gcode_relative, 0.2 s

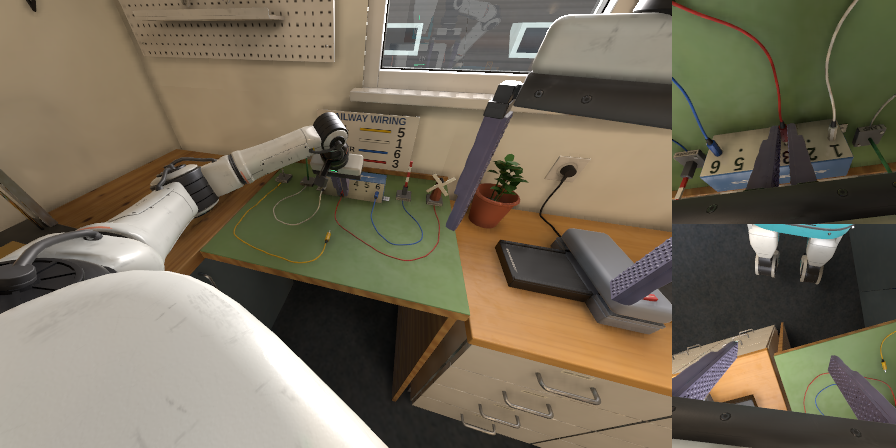R 372 9 279, 0 0 -100, 0 100 0, 128. L 611 433 50, 45 21 -87, -42 91 0, 11. Camera 134 55 439, 57 49 -66, 65 -76 0

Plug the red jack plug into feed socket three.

T2 G91 G1 X4.5 Y1.8 Z-0.1 A0.0 B0.0 C0.0 S0.1
